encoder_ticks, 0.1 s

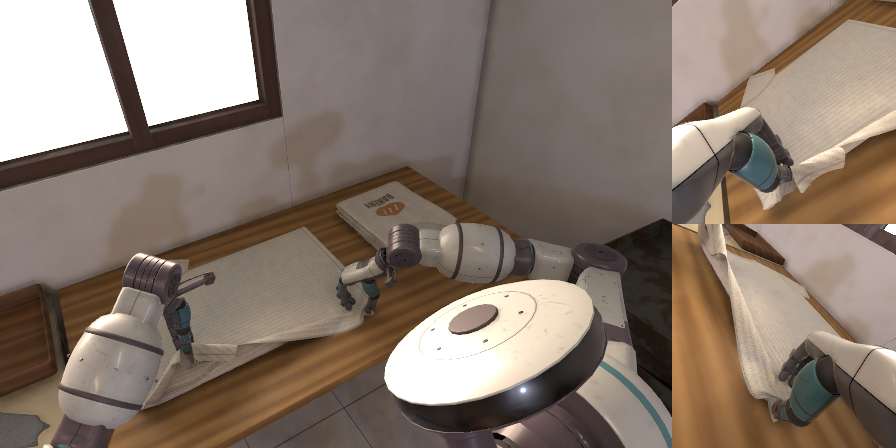R joints 105 60 -69 117 69 -62 22, 714 -187 22, -2 -1 -100, 82 57 -2, 33, tips 21 31 154, 30 85 155, 6 84 154. L joints 100 49 -43 108 65 -104 41, 735 265 135, -27 2 -96, -96 4 27, 0, tips 20 -46 153, 30 -62 155, 7 -62 153. Torso joints 282. Base. Camera -66 318 962, 71 -40 -58, -52 -86 -3
3237,2730,1258,3380,2828,1337,2303,33,21,31,154,30,85,155,6,84,154,3185,2611,1553,3281,2784,865,2512,0,20,-46,153,30,-62,155,7,-62,153,282,0,0,2048

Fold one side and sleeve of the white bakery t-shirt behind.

3237,2724,1255,3375,2827,1332,2303,24,21,36,154,30,80,155,6,79,154,3186,2610,1553,3280,2784,865,2512,0,26,-80,139,28,-39,144,7,-53,149,282,0,0,2048
